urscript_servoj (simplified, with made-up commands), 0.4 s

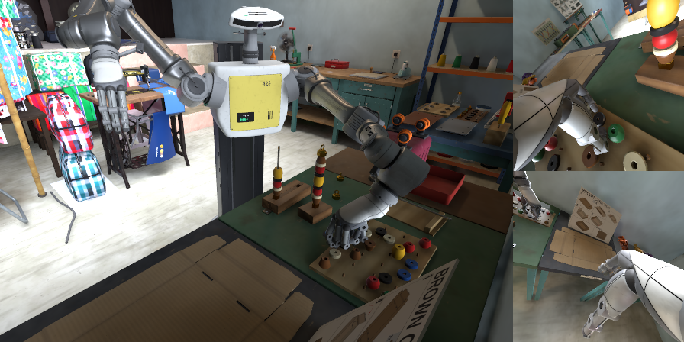R joints 30 147 -46 117 -33 34 162, 423 -473 1079, 0 0 -100, 100 0 0, 104, tips 9 -10 133, 25 112 135, 7 113 135, -11 113 131. L joints 75 19 -44 49 93 -79 -57, 763 4 812, -1 -1 -100, 6 100 -1, 20, tips 16 -25 122, 17 -76 123, 7 -47 80, -11 -43 72. Torso joints 583. Base. Camera 1236 -409 1305, -84 31 -44, 34 94 1
right: servoj([0.5169, 2.5675, -0.8033, 2.0455, -0.5682, 0.5923, 2.8334])
right: rq_move(0)
right: set_thumb([0.009, -0.010, 0.133])
right: set_index([0.025, 0.112, 0.135])
right: set_middle([0.007, 0.113, 0.135])
right: set_ring([-0.011, 0.113, 0.131])
left: servoj([1.3037, 0.3297, -0.7762, 0.8564, 1.6158, -1.3795, -0.9924])
left: rq_move(205)
left: set_thumb([0.016, -0.025, 0.122])
left: set_index([0.017, -0.076, 0.123])
left: set_middle([0.007, -0.047, 0.080])
left: set_ring([-0.011, -0.043, 0.072])
set_torso([0.583])
set_base([0.000, 0.000, 0.0000])

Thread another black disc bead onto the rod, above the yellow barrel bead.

right: servoj([0.5144, 2.5668, -0.8004, 2.0434, -0.5677, 0.5936, 2.8340])
left: servoj([1.3032, 0.3257, -0.7779, 0.8462, 1.6147, -1.3793, -0.9998])
left: rq_move(222)
left: set_thumb([0.017, -0.030, 0.122])
left: set_index([0.018, -0.073, 0.123])
left: set_middle([0.007, -0.047, 0.081])
set_base([0.000, 0.000, -0.0002])
